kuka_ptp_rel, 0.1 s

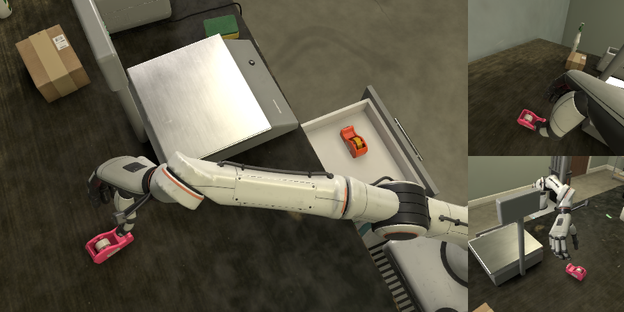R joints -64 52 26 -30 69 41, 443 802 951, -17 45 -88, 96 29 -4, 64, tips 21 24 176, 29 109 178, 5 109 177, -18 110 173, -39 113 155. Torso joints 283. Camera 69 652 1912, 38 -14 -92, -39 -92 -2

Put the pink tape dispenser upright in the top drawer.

PTP_REL {A1 -0.72, A2 0.19, A3 1.04, A4 -1.14, A5 -1.56, A6 2.84}
GRIP(64.3)
